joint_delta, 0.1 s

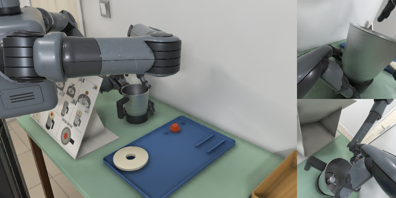R joints 82 32 -77 102 109 -56 -42, 424 140 168, 0 0 -100, -48 88 0, 96, tips 17 -32 109, 31 126 109, 6 126 113, -20 124 109. L joints 47 75 -103 101 34 34 82, 440 164 19, -28 -79 -55, -92 38 -8, 96, tips 17 13 122, 29 -106 123, 6 -107 125, -13 -40 66. Torso joints 679. Base. Camera 140 -845 618, 29 84 -45, 94 -35 -4

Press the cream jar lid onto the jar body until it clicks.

R504504509502506491503499t500500500i500499501m500500500r500501499 L500499500499500500500500t500501500i500500500m500500500r500500500 B500500500
